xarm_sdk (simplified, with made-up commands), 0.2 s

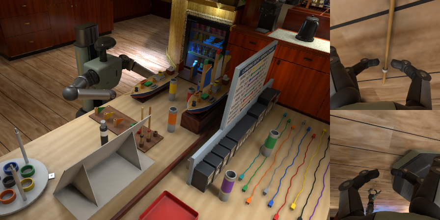R 386 -302 432, -6 1 -100, -99 -14 6, 24, tips 0 -22 129, 23 102 129, 0 20 131, -23 102 129. L 486 298 40, -4 1 -100, 91 -42 -4, 24, tips 0 22 129, 23 -103 129, 0 -20 130, -23 -103 129. Base. Camera 1466 -1468 1726, -39 72 -57, 85 51 7
right.set_servo_cartesian([385.6, -302.1, 432.1, 176.8, 0.9, -82.3])
right.set_gripper_position(161)
right.move_thumb(0.0, -21.6, 128.8)
right.move_index(23.0, 102.3, 129.4)
right.move_middle(0.0, 20.0, 130.9)
right.move_ring(-23.0, 102.1, 129.2)
left.set_servo_cartesian([486.0, 297.8, 40.2, -177.9, 0.5, 65.4])
left.set_gripper_position(160)
left.move_thumb(0.0, 21.9, 129.0)
left.move_index(23.0, -103.1, 128.6)
left.move_middle(0.0, -19.5, 130.3)
left.move_ring(-23.0, -102.5, 129.0)
base.move(0.0, 0.0, 0.0)

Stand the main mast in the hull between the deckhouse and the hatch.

right.set_servo_cartesian([385.6, -301.9, 432.1, 176.8, 0.9, -82.3])
right.set_gripper_position(163)
right.move_thumb(0.0, -21.6, 128.4)
right.move_index(23.0, 102.9, 129.5)
right.move_middle(0.0, 19.6, 130.6)
right.move_ring(-23.0, 102.4, 129.0)
left.set_servo_cartesian([486.8, 298.2, 39.4, -177.9, 0.5, 65.4])
left.move_thumb(0.0, 22.0, 129.0)
left.move_index(23.0, -103.2, 128.5)
left.move_middle(0.0, -19.8, 130.4)
